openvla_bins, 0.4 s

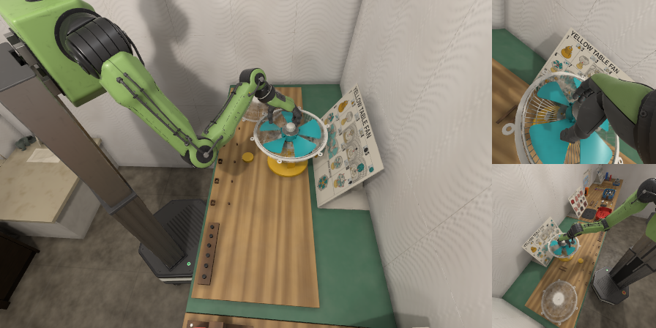R 139 -166 955, 7 61 79, 100 -5 -5, 70, tips 15 4 124, 21 89 126, 4 89 125, -12 94 121. Base. Camera 887, -7 -61 -79

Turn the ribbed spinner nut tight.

127 148 113 131 146 150 186 128 128 128 128 128 128 128 127 128 128 126 128 128 128 128
